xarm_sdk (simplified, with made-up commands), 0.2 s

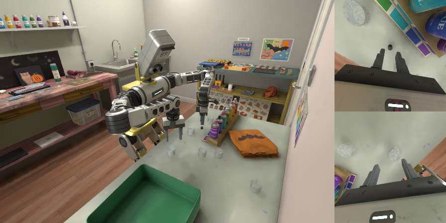R 314 -152 97, 1 -1 -100, -72 -70 0, 62. L 348 147 57, 0 0 -100, 47 -88 0, 31. Base. Camera 718 -777 632, -51 73 -45, 83 56 -4
right.set_servo_cartesian([314.4, -152.1, 96.9, -179.7, -0.7, -45.9])
right.set_gripper_position(475)
left.set_servo_cartesian([348.4, 147.4, 56.9, 179.9, 0.3, 27.8])
left.set_gripper_position(237)
base.move(0.0, 0.0, 0.0)

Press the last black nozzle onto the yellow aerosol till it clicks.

right.set_servo_cartesian([305.9, -166.8, 75.9, -180.2, -0.2, -47.4])
left.set_servo_cartesian([348.4, 147.4, 53.9, 179.9, 0.2, 27.8])
